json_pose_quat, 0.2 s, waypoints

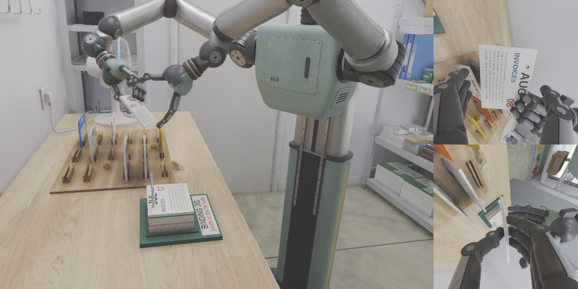R 500 -305 253, -13 79 -60, -60 42 68, 1, tips 0 -10 145, 23 9 146, 0 9 147, -23 10 146. L 503 -226 252, 62 -49 -61, 35 -52 78, 126, tips 0 73 145, 23 -71 147, 0 -71 147, -23 -71 147. Base. Camera 1026 614 485, -65 -68 -34, -73 68 3
{"right": {"position": [0.500, -0.305, 0.253], "rotation": [0.086, -0.311, 0.839, 0.439], "gripper": 0.001, "thumb": [0.000, -0.010, 0.145], "index": [0.023, 0.009, 0.146], "middle": [0.000, 0.009, 0.147], "ring": [-0.023, 0.010, 0.146]}, "left": {"position": [0.503, -0.226, 0.252], "rotation": [0.377, 0.841, 0.312, 0.231], "gripper": 0.126, "thumb": [0.000, 0.073, 0.145], "index": [0.023, -0.071, 0.147], "middle": [0.000, -0.071, 0.147], "ring": [-0.023, -0.071, 0.147]}, "base": [0.000, 0.000, 0.000]}

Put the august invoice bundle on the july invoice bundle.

{"right": {"rotation": [0.087, -0.311, 0.838, 0.439], "gripper": 0.000, "thumb": [0.000, 0.002, 0.140], "index": [0.023, 0.002, 0.144], "middle": [0.000, 0.002, 0.145], "ring": [-0.023, 0.004, 0.144]}, "left": {"position": [0.505, -0.227, 0.250], "rotation": [0.374, 0.842, 0.312, 0.232], "gripper": 0.122, "thumb": [0.000, 0.069, 0.145], "index": [0.023, -0.067, 0.147], "middle": [0.000, -0.068, 0.147], "ring": [-0.023, -0.068, 0.147]}}
